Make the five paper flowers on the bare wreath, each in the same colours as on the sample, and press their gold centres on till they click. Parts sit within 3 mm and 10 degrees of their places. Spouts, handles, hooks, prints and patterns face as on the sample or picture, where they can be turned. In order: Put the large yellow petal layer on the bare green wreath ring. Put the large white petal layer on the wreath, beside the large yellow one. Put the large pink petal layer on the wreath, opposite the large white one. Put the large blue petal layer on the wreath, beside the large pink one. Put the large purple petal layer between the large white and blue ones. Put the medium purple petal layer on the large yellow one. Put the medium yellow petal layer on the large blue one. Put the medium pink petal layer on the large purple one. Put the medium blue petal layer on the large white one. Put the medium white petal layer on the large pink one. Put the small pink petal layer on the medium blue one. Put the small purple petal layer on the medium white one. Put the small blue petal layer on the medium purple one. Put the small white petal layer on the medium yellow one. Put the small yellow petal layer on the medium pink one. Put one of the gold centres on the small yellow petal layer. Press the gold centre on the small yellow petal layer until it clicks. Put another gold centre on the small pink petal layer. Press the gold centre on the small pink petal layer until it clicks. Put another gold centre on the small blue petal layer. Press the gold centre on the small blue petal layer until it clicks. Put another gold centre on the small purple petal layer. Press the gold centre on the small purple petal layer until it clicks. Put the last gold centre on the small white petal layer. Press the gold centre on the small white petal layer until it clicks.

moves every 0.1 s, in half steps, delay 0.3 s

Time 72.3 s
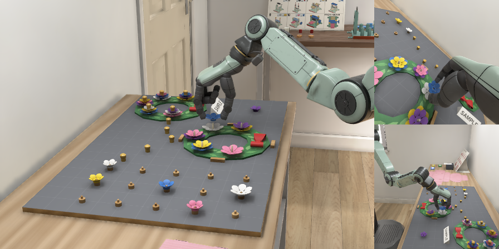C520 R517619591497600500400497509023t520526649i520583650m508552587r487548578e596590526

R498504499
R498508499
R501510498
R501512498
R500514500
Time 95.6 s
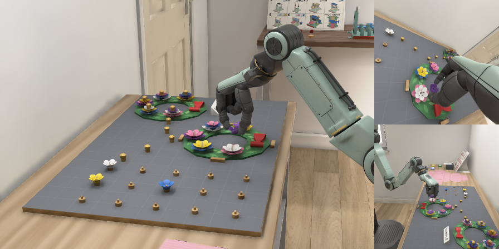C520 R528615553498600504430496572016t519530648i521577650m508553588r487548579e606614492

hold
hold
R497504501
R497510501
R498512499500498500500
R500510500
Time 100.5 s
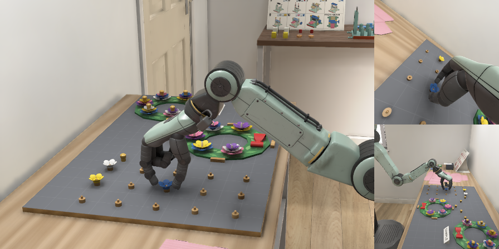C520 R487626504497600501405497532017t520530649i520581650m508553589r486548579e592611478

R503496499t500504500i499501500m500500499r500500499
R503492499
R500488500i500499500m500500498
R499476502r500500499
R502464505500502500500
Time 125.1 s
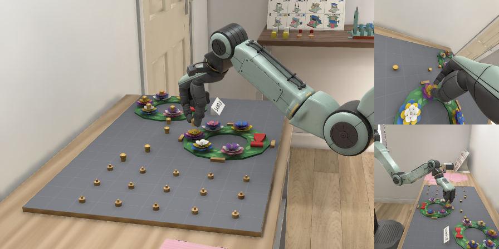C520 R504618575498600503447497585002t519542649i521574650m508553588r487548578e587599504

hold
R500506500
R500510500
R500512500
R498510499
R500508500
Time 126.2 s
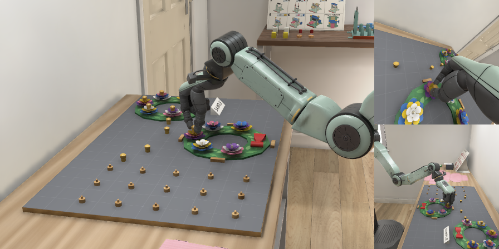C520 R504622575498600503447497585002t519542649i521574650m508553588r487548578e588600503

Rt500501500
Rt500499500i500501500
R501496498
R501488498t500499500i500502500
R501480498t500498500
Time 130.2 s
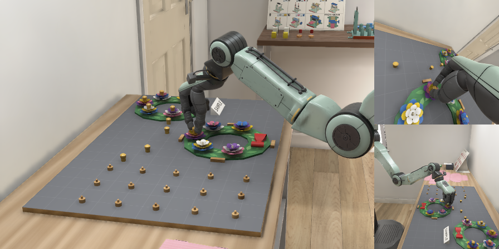C520 R504622576498600503447497585004t519538649i521569651m508553590r487548579e588600504

Rr500500499
R500498500
hold
hold
hold
hold
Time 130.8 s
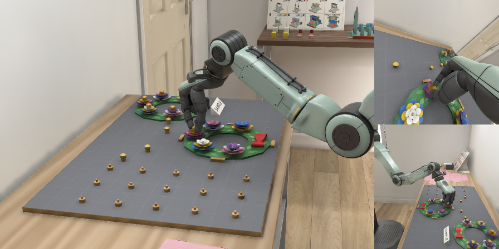C520 R504621575498600503447497585004t519538648i521570650m508552588r487548578e588600504

Rt500500501i500500499
R500498500t500496500i499505500m500500501r500500501
R500496500t500493500i498511500
R500494500t500492500i498512500m500500502r500500502
R500484500i499508500
R496474503500498500500
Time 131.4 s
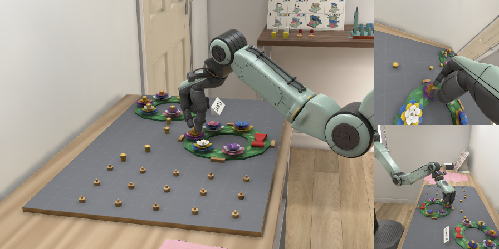C520 R504621575498600503447497585006t519537648i521572650m508552588r487548578e587600504

R482468513500494500500
R465468525500492500500
R446480540500490500500
R435496550500486500500
R435514548502484501500
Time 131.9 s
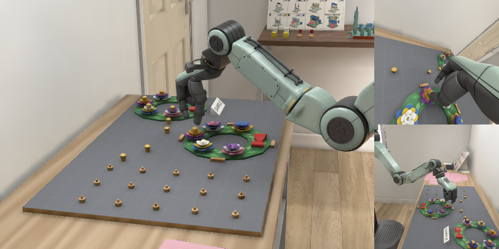C520 R501615577498600503444497583017t519531649i520581650m508552590r487548580e585597506

R446528540501486503500
R467538526501490503500
R485538512501492503500
R496528503
R500510500
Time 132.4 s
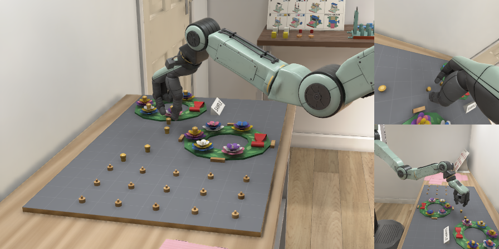C520 R485617589499600502434498575017t519531649i520581650m508552590r486548580e575582516

hold
hold
R500516500t500502500
R499530502t500505500i500496500
R500530500t500505500
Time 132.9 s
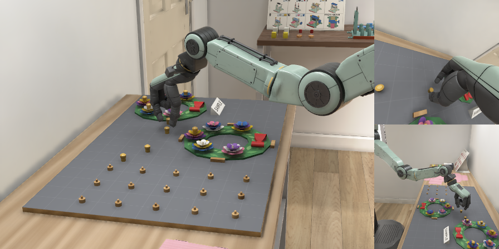C520 R484622590498600502433497574017t519531649i520581650m508552590r486548580e575581517

R500522500502500501500t500505500i500496500
Rt500504500i500496500
Rt500504500i500496500
R500500500t500504500i500495500
Rt500504500i501495500
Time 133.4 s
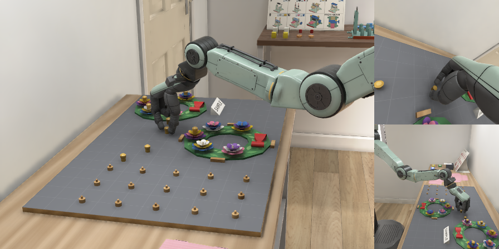C520 R484628590498600503433496574009t519536649i521577650m508552590r486548580e576582516

R500500500t500504500i501495500
Rt500501500i500499500
R500498500m500500499r500500499
R500494500m500500498r500500498
R500488500
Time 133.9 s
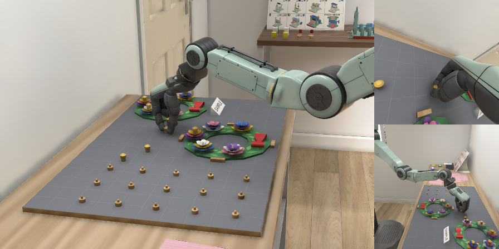C520 R484628590497600503433496574002t519541649i521572651m508552590r486548580e576582516

R500476500
R501464498m500500499
R507448499
R521440499500498500500
R551452501498496499500
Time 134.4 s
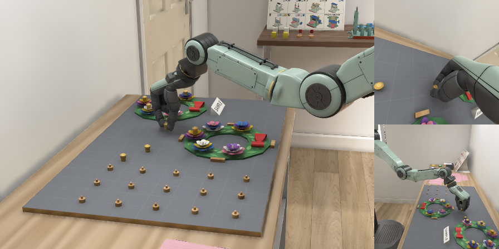C520 R484624590497600503433496574003t519540649i521572650m508552588r487548578e576582516

R582472501498496499500
R597488502498496499500
R598502500498494499500
R588514499499494497500
R572524500499496497500
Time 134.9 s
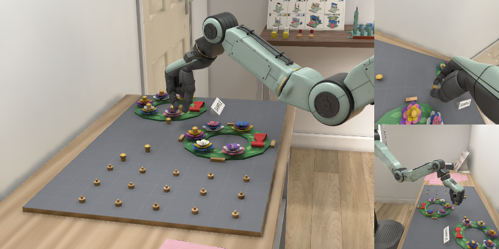C520 R498612590497600503431495572003t519540649i521572650m508552587r487548578e581587517

R545532500498496499500
R520534501
R506522501
hold
hold
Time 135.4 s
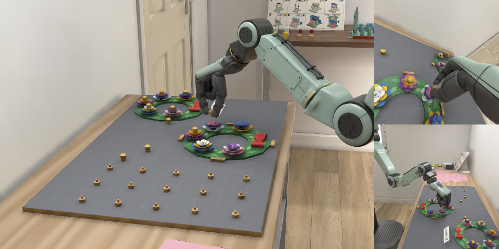C520 R516617590497600503428496569003t519540649i521572650m508552587r487548578e595598514

hold
R503504499
R504510497
R504512497
R501510498
R500508500
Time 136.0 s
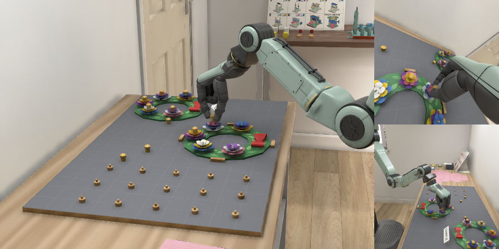C520 R517620590497600502428496569003t519540649i521572650m508552587r487548578e596599514

R500504500
hold
hold
R500502500
Rt500501500
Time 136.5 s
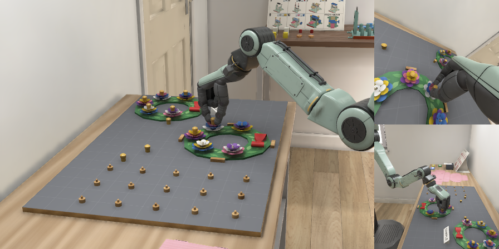C520 R517622590497600502428496569003t519540649i521572650m508552587r487548578e596600513

Rt500499500i500501500
R500498500
R500488500t500498500i500502500
R501480498
R505476494t500497500i499503500m500500501
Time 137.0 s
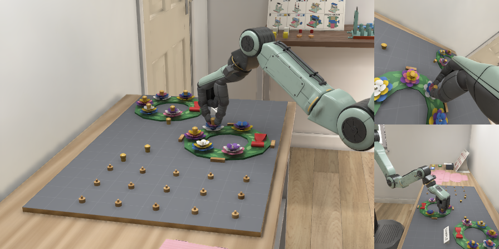C520 R517622590497600502428496569003t519540649i521573650m508552587r487548578e597600513

R512478490t500494500i499506500r500500501
R519490485m500500502
R522502479r500500501
R514510485r500500501
R505516494
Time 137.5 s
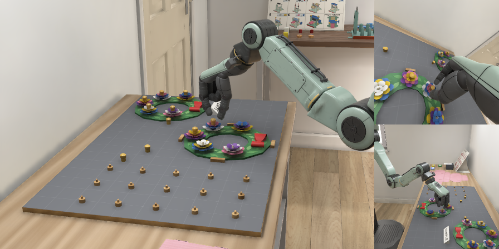C520 R519617588497600503428496569011t519535649i520577650m508552588r487548579e596600513

R504526497
R506534496
R508546493
R510558494
R507560495
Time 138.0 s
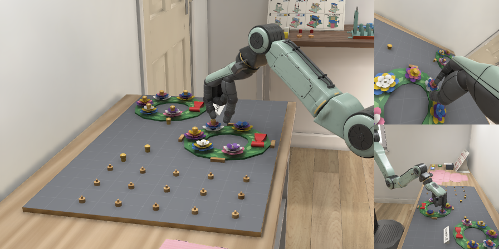C520 R521619586496600504428494569014t519533649i520579650m508552590r487548580e599603510

R506556496
R503538499
R498518504
R496502504
R496490504
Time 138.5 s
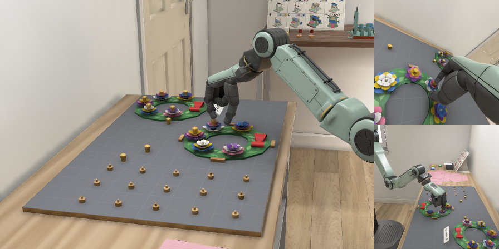C520 R522619585492600507428490568015t519533649i520581650m508552590r487548580e601605508

R488488510
R479492519
R479508519
R483518516
R492514507
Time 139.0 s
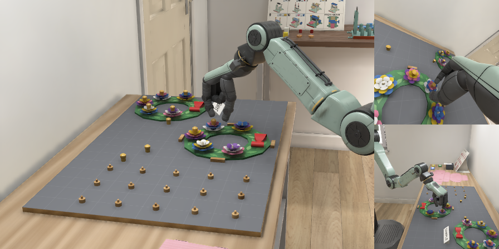C520 R520617587497600503428496569014t519533649i520580650m508552590r487548580e598602511

R497502501
hold
hold
R500508500t500503500i500497500
R500514500t501506500i501494500
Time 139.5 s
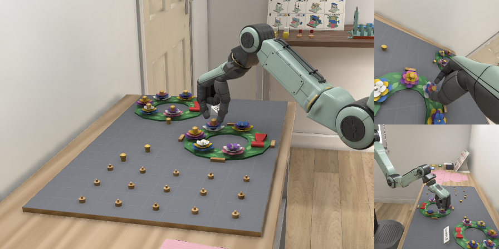C520 R517620590497600502428496569014t519533649i520580650m508552590r487548580e596600513

R500512500t501506500i501494500
Rt500506500i501494500
Rt500505500i501494500
Rt499505500i500494500
Rt500502499i500498499
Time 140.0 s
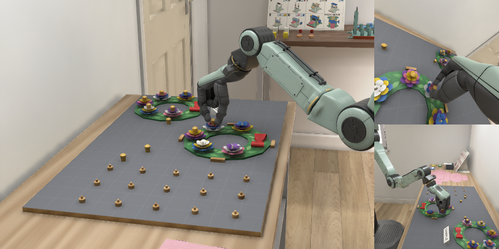C520 R517622590497600502428496569006t520539649i521574650m508552590r487548580e596600513

R500500500i500498499m500500499r500500499
R500496500m500500498
R500492500r500500498
hold
hold
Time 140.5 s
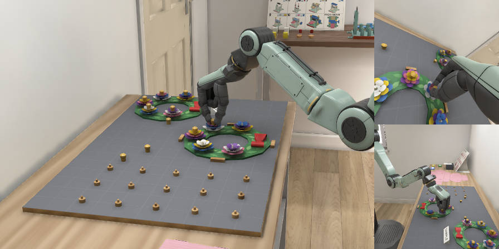C520 R517622590497600502428496569002t520541649i521571651m508552589r487548579e596600513

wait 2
Rt500501500i500499500
R501496498t500501500i500501500
Rt500499500
R500494500
R500484500t500495500i499505500m500500501r500500501
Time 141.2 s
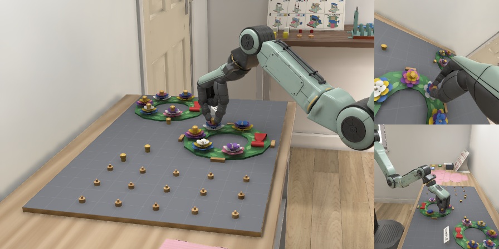C520 R517621590497600502428496569002t520540649i521571651m508552588r487548578e596600513

R496474503t500493500i499508500
R480468512t500491500i499509500m500500501r500500502
R459468524500498500500t500494500m500500501
R438480534
R427492544500498500500
